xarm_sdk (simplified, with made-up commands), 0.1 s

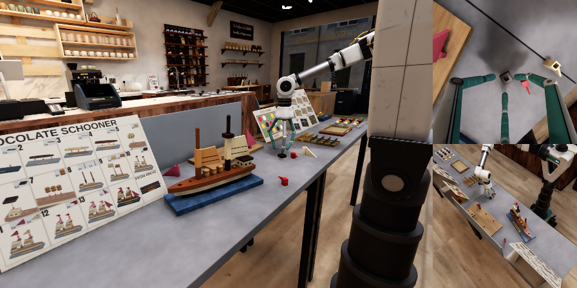R 444 -391 45, 1 0 -100, -100 -7 -1, 50, tips 0 -32 200, 27 16 200, -27 16 199. Base. Camera -14 535 386, 66 -69 -30, -73 -68 -3
arm.set_servo_cartesian([444.0, -391.0, 44.8, -179.7, 0.1, -86.0])
arm.set_gripper_position(243)
arm.move_thumb(0.0, -31.6, 199.7)
arm.move_index(26.8, 16.1, 199.6)
arm.move_middle(-27.0, 15.7, 199.0)
base.move(0.0, 0.0, 0.0)

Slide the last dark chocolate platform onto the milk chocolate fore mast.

arm.set_servo_cartesian([443.5, -391.8, 25.6, -179.8, -0.1, -86.0])
arm.set_gripper_position(245)
arm.move_thumb(0.0, -31.0, 199.8)
arm.move_index(27.1, 16.1, 199.7)
arm.move_middle(-27.3, 15.8, 198.9)
base.move(0.0, 0.1, 0.0)
